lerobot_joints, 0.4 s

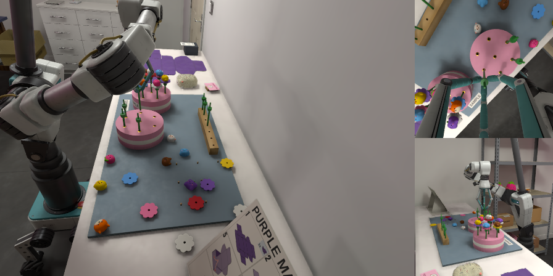R joints 138 20 -88 100 -57 97 73, 421 46 202, 0 0 -100, -99 -16 0, 14, tips 0 -12 199, 13 7 199, -11 7 198. Torso joints 167. Base. Camera 505 -844 652, 20 76 -62, 98 -17 11
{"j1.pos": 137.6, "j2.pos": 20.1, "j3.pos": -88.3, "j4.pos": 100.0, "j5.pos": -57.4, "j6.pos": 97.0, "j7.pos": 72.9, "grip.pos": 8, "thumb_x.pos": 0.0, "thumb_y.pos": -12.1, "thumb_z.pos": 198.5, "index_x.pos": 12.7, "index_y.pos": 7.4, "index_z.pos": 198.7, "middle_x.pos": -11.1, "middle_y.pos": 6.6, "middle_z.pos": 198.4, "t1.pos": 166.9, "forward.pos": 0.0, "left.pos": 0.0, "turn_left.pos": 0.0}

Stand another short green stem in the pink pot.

{"j1.pos": 137.0, "j2.pos": 20.3, "j3.pos": -88.6, "j4.pos": 100.7, "j5.pos": -58.0, "j6.pos": 96.4, "j7.pos": 73.1, "grip.pos": 0, "thumb_x.pos": 0.0, "thumb_y.pos": 2.3, "thumb_z.pos": 193.5, "index_x.pos": -6.3, "index_y.pos": -4.0, "index_z.pos": 190.5, "middle_x.pos": 7.9, "middle_y.pos": -3.4, "middle_z.pos": 190.4, "t1.pos": 166.9, "forward.pos": 0.0, "left.pos": -0.1, "turn_left.pos": 0.0}
